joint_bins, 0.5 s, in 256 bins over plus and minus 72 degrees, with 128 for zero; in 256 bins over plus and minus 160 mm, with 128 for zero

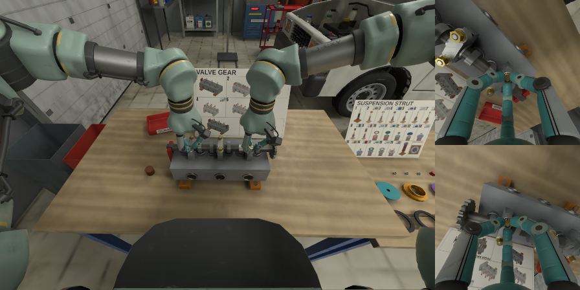R joints 120 25 -122 110 -90 76 153, 453 -110 1018, 0 0 -100, 20 98 0, 11, tips 0 -13 147, 12 7 148, -12 7 147. L joints 113 25 -111 108 -99 87 -145, 457 90 1017, 0 0 -100, -96 28 0, 11, tips 0 13 147, 12 -7 147, -11 -7 147. Torso joints 381. Base. Head 0 48. Camera 106 0 1414, 67 0 -75, 0 -100 0

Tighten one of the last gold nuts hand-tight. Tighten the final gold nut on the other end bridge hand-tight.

128 128 128 128 129 128 34 38 128 125 128 131 130 128 124 130 128 125 129 133 129 123 133 221 35 128 132 128 131 127 128 125 126 128 128 128 128 128 128 128
